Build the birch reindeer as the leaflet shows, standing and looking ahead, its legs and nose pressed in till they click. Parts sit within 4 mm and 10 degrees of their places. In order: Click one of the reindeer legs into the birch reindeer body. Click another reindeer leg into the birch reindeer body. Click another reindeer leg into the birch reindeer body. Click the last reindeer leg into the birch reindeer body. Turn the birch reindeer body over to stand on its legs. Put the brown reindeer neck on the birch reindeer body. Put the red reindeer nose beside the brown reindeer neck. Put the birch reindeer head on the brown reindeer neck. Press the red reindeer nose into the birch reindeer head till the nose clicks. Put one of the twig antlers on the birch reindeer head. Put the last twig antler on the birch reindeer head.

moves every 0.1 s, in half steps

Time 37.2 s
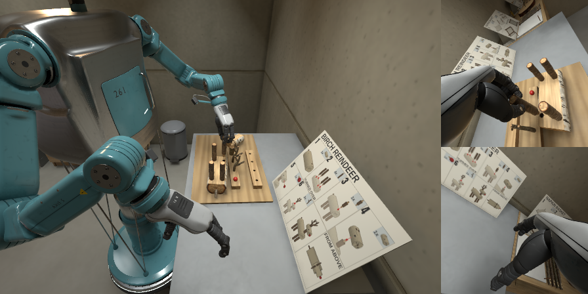C536 R488606310500600500597500477096t515488623i524605624m506606625e402594313 L506625431502600496447505585012t515466624i524440625m506439625e460589517

L499526502
L499530502499500498500
L498524501499500498500
L500518500
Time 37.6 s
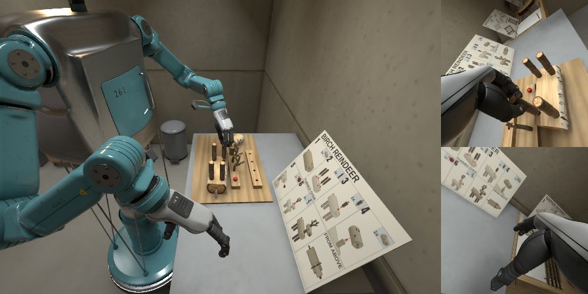C536 R488606311500600500597500477096t515488623i524605624m506606625e402594313 L506631432504600495447506585012t515466624i524440625m506439625e458591518

L500514500
L500514500
L500514500
hold
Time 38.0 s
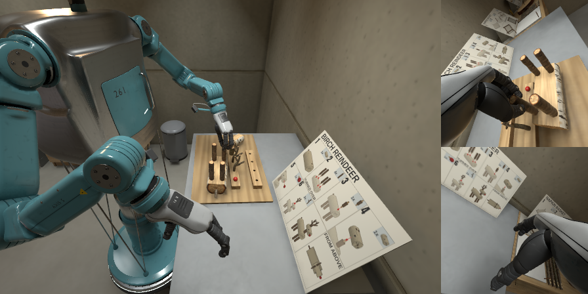C536 R488606311500600500597500477096t515488623i524605624m506606625e402594313 L506634432504600495447506585012t515466624i524440625m506439625e457592517

L500502500
hold
Lt500489497m500507497
hold
Lt501482494i498509497m499510496
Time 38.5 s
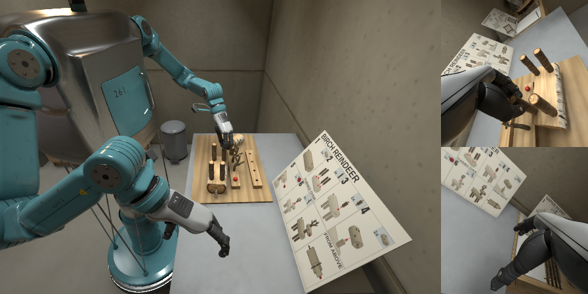C536 R488606311500600500597500477096t515488623i524605624m506606625e402594313 L506634432504600495447506585012t515467624i524440625m507439625e457592517

Lt502476490i498512496m499513494
L500502500t502475490
L500506500i498512496m499513494
L500508500
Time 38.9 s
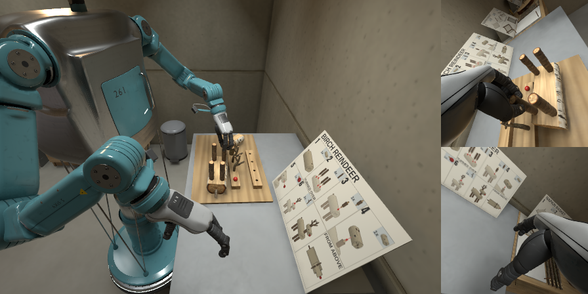C536 R488606311500600500597500477096t515488623i524605624m506606625e402594313 L506635432504600495447506585011t515466624i524441625m506440625e456592517

L500508500
L500510500
L500514500
L498516501
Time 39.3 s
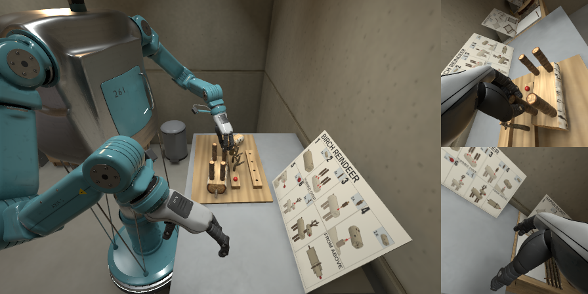C536 R488606311500600500597500477096t515488623i524605624m506606625e402594313 L506635431504600495447507585010t515465623i524441625m505439625e456592517

L499520502
L499522502
hold
hold
L497508503t502482494i498509497m500510496
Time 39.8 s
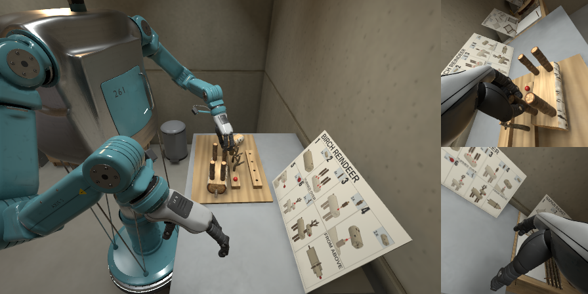C536 R488606311500600500597500477096t515488623i524605624m506606625e402594313 L506636431505600495447507585010t514465623i524441625m505439624e456592517

L497498503t501494498i499503499m500504499
L499498502t500501500i500499500m500499500
Lt500501500i500499500m500499500
Lt500501500i500499500m500498500
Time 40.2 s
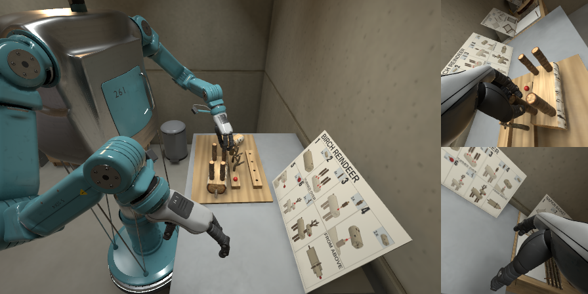C536 R488606310500600500597500477096t515488623i524605624m506606625e402594313 L506635432504600495447506585014t515467624i524439625m505438625e456592517

L500494500t500502500i500498500m500498500
L502472499t500506500i500495500m500494500
L502446499500498500500t500512500i500487500m501489500
L499440496499488502500t500516500i500484500m501485500
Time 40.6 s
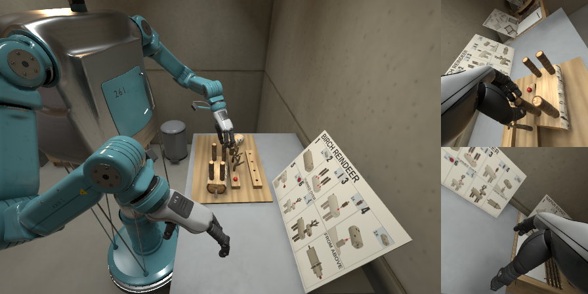C536 R488606311500600500597500477096t515488623i524605624m506606625e402594313 L506630432504600495447506584027t515473624i524432625m505431625e458591518

L497450488497478505500t500518500i500483500m501483500
L494464479496470507500t500518500i500483500m501482500
L494474473496466509500t500518500i500483500m501482500
L493482469496464509500t501516500i500486500m501486500
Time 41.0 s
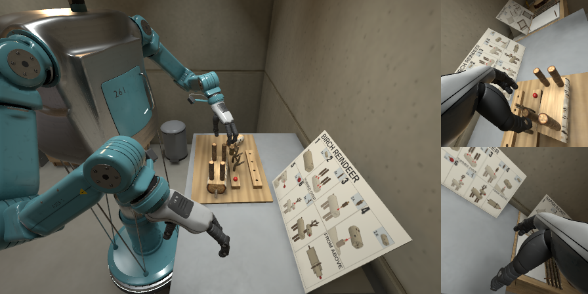C536 R488606311500600500597500477096t515488623i524605624m506606625e402594313 L505621428500600493431505572072t514496624i524409626m506408625e459593512

L491488467494462508500i500491500m500492500
L488492466494464508500
L490494463493464506500
L490496463493464506500
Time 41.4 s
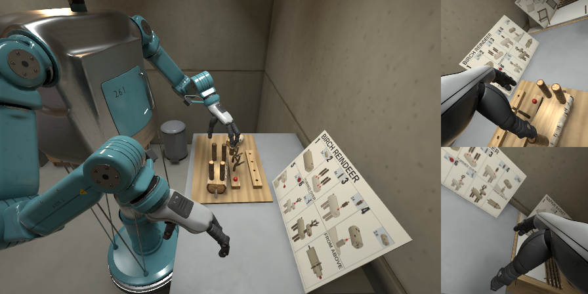C536 R488606311500600500597500477096t515488623i524605624m506606625e402594313 L503619421497599488414503551091t515506624i524400626m506401625e458599502

L490500463493464506500
L490504465493464506500
L489508468493464504500
L489514470493466504500
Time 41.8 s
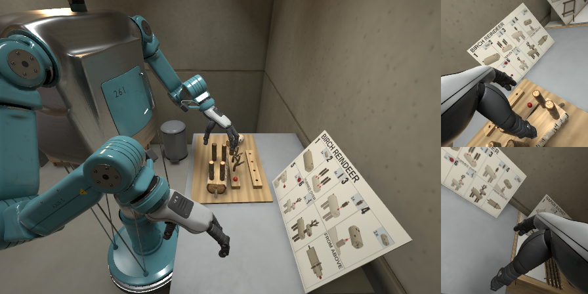C536 R488606310500600500597500477096t515488623i524605624m506606625e402594313 L501620413496598482404501526091t515506624i524400626m506401625e454604490

L490518474493468504500
L495524483494476502500
L498524492496484501500e485506492
L499516498
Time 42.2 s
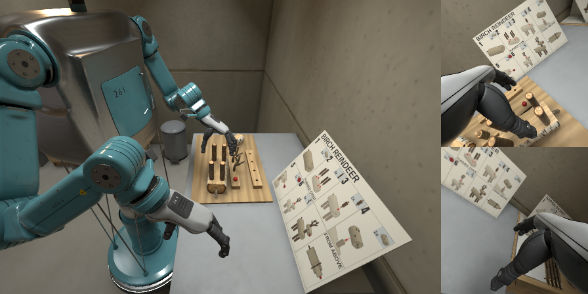C536 R488606310500600500597500477096t515488623i524605624m506606625e402594313 L499624409498597478400500508091t515506624i524400626m506401625e449607484

hold
hold
hold
L498530501
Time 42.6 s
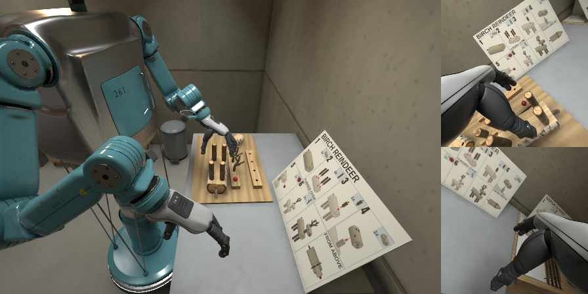C536 R488606310500600500597500477096t515488623i524605624m506606625e402594313 L499625409498597477400500508091t515506624i524400626m506401625e449607484

L496564501
L496592501
L498604501e473508516
L500604500e480506510
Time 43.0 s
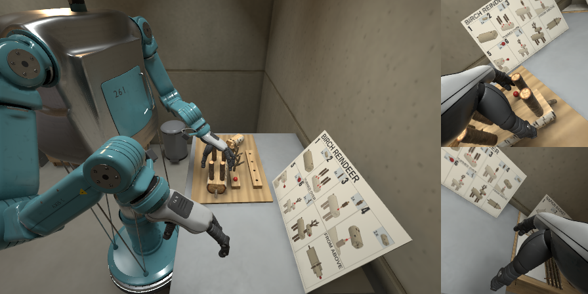C536 R488606311500600500597500477096t515488623i524605624m506606625e402594313 L499645409498597478400499508091t515506624i524400626m506401625e444608487

L500592500499498498500e483504505
L500572500
L500550500
L500526500
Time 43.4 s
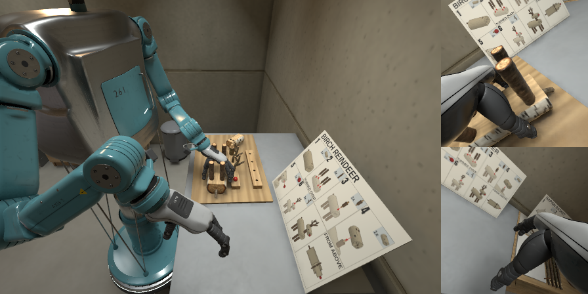C536 R488606310500600500597500477096t515488623i524605624m506606625e402594313 L499658409499597478400500507091t515506624i524400626m506401625e441609487

hold
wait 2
Lt500493501i500505500m500505500
Lt500487501i500510500m500511500
Lt500487500i500511500m500512500
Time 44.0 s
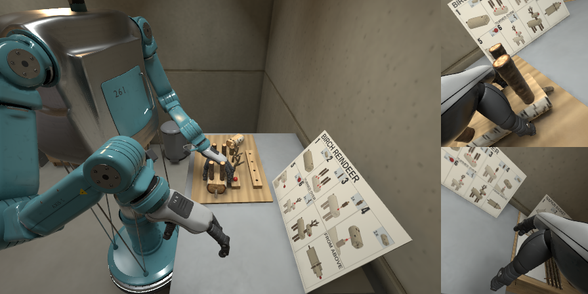C536 R488606311500600500597500477096t515488623i524605624m506606625e402594313 L499659409499597477400500507079t516500625i524406626m506406625e441609487

Lt500491500i500510500m500506500
Lt500492501i499502501
Lt501474500i499509501m500511499
Lt502457494i498518500m500519497
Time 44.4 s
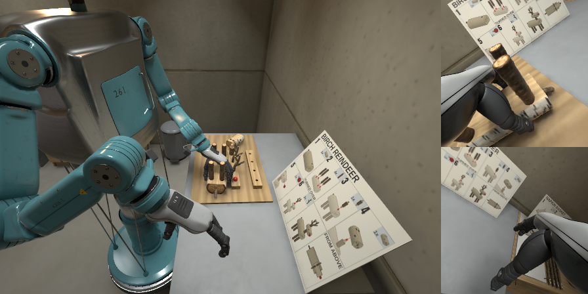C536 R488606311500600500597500477096t515488623i524605624m506606625e402594313 L499659409499597477400500507072t515496625i524409626m506409625e441609487

L501500502t503457493i499520499m500521496
L501492502t503457492i499521499m499522496
L500478500
L502462499
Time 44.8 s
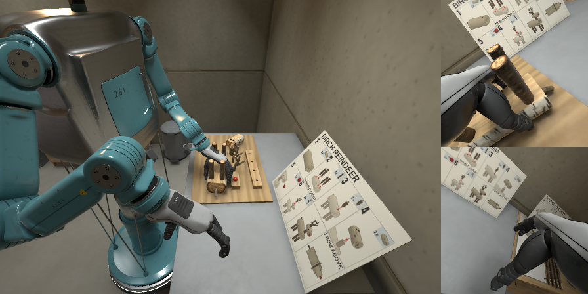C536 R488606311500600500597500477096t515488623i524605624m506606625e402594313 L499657409498597478400500507071t515495625i524409626m506409625e441609487

L502452499t503458492
L502436499
L500416500
R501498510504502501500 L500400500e527492494
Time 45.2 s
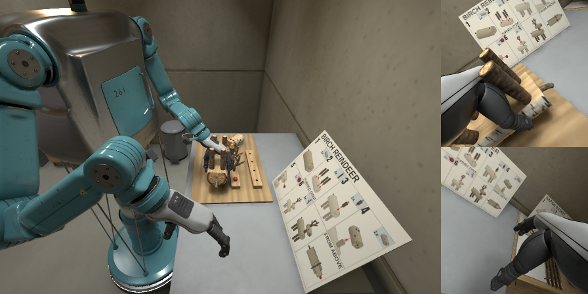C536 R488606311500600500597500477096t515488623i524605624m506606625e402594313 L499644409499597477400500507071t516495625i524409626m506409625e442609487

R502496529514504504500 L500394500e534490486
R504496549525508507500 L503406503495498505500e528492488
R506494563531512508500 L505434509484496515500e515496500
R505494569534512509500 L507456517474494520500
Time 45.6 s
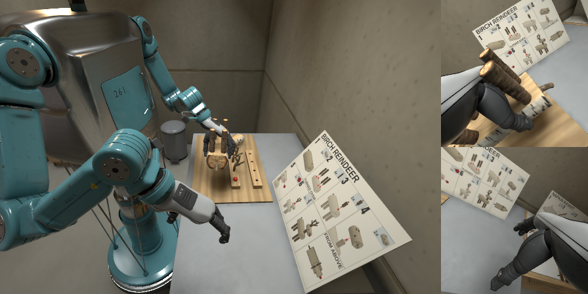C536 R489605320496599516596508473096t515488623i524605624m506606625e407595316 L499626410495596471400496505071t516495625i524409626m506409625e447607486

R506492571536512508500 L508464521471492521500
R506494571537512506500e522512527 L509466523471492521500
R504494572537512506500e511508518 L509466523471492521500
R504496572537512506500e506506513 L509466524470492519500
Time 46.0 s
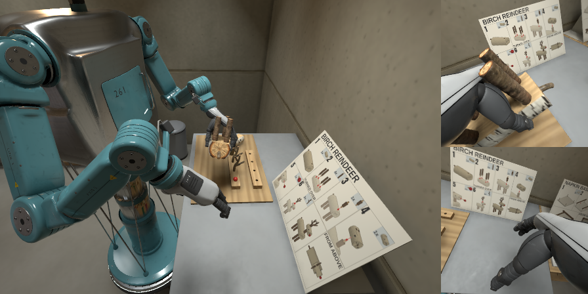C536 R490603336494591541592521468096t515488623i524605624m506606625e412598322 L501619413483585451402481502071t516495625i524409626m506409625e446607491

R504496572537512504500e501508512 L510468526470492517500
R504496572538512502500e499516525 L510470526470492517500
R504496572538512502500 L509470524470492517500
R506496571538512502500 L509470524470492517500
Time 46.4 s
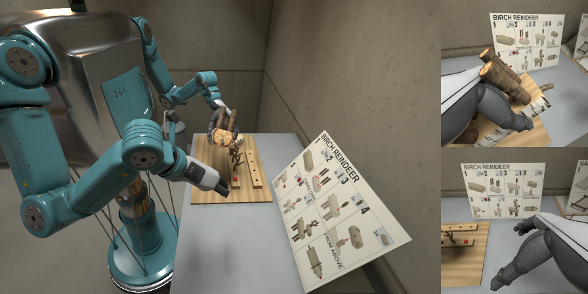C536 R491602352496576564589532467096t515488623i524605624m506606625e412601327 L502612418476569431405470502071t515495625i524409626m506409625e442608495

R504498572538512502500 L509470524468492518500
R504498572538512502500 L507470525467492516500
R504498574537512500500 L507472525467492516500
R504498574535512498500e475520543 L507472523469492515500
